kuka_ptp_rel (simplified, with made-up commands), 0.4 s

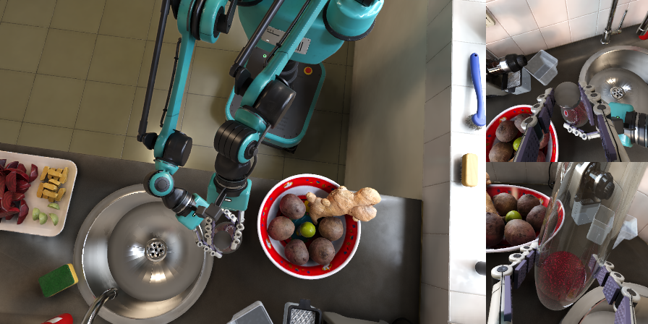R joints -2 72 119 60 71 -80, 829 63 120, 28 83 -47, 95 -32 0, 85. L joints -14 37 105 -22 49 32, 821 56 308, 70 12 -70, 16 -99 0, 41. Torso joints 245. Camera 784 91 1073, -19 -7 -98, -35 94 0

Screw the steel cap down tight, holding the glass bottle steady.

R: GRIP(75.6)
L: PTP_REL {A1 4.71, A2 -1.41, A3 0.98, A4 19.58, A5 -3.10, A6 -28.03}
L: GRIP(1.5)
